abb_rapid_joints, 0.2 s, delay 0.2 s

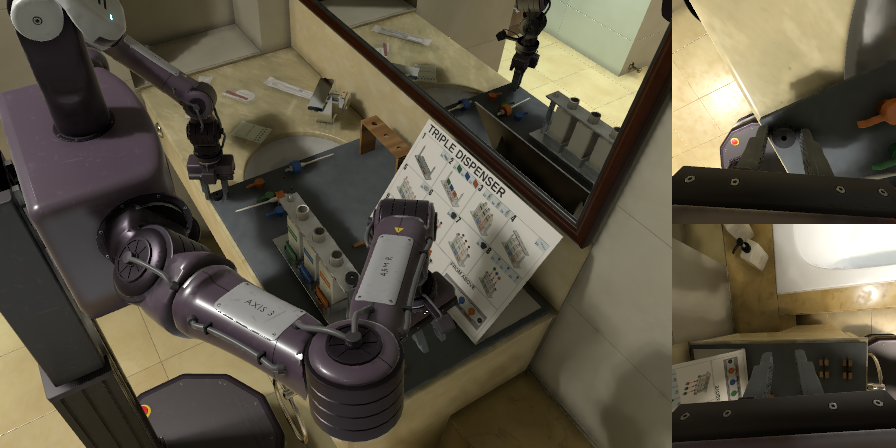R joints 126 68 -132 121 -76 -11 49, 441 -351 229, 23 -20 -95, -97 -3 -23, 26. L joints 82 80 -125 113 -50 -17 -3, 310 369 25, 0 0 -100, 87 -50 0, 37. Torso joints 786. Base. Camera 31 -716 1080, 35 58 -73, 87 -50 1
T_ROB_R: MoveAbsJ [125.6,67.6,-132.3,121.2,-75.8,-11.4,49.3], vmax, fine, tool0;
T_ROB_R: g_MoveTo 25.8;
T_ROB_L: MoveAbsJ [82.4,80.2,-125.0,113.0,-50.0,-16.7,-2.6], vmax, fine, tool0;
T_ROB_L: g_MoveTo 36.9;
Set_torso [786.0];
Set_base [0.0,0.0,0.0];

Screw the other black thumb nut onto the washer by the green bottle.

T_ROB_L: MoveAbsJ [82.6,80.3,-124.8,113.2,-50.4,-16.6,-2.5], vmax, fine, tool0;
T_ROB_L: g_MoveTo 0.0;
Set_base [0.1,0.1,0.0];
